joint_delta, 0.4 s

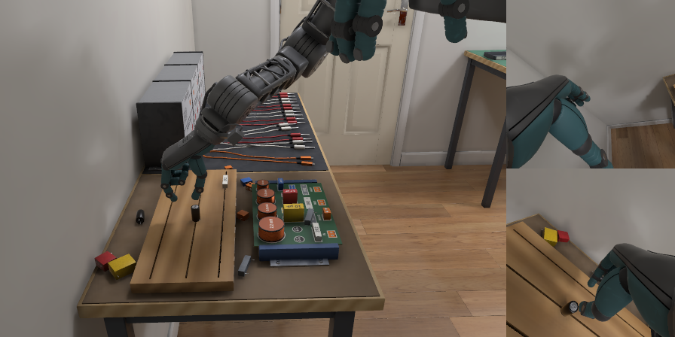R joints 13 32 -39 100 -1 -72 61, 516 -227 80, -1 -5 -100, 95 -31 1, 15, tips 15 26 124, 15 69 125, 6 44 74, -10 40 66. L joints 49 60 -30 135 58 -100 53, 449 243 459, 0 0 -100, -100 0 0, 96, tips 15 12 123, 21 -106 124, 4 -106 125, -13 -107 122. Torso joints 483. Base. Camera 702 497 514, -38 -81 -45, -90 43 -1

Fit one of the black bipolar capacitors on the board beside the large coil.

R605496499329566584401499t500500500i500499500m500499500r500501499 L500500500500501500500500 B500500500
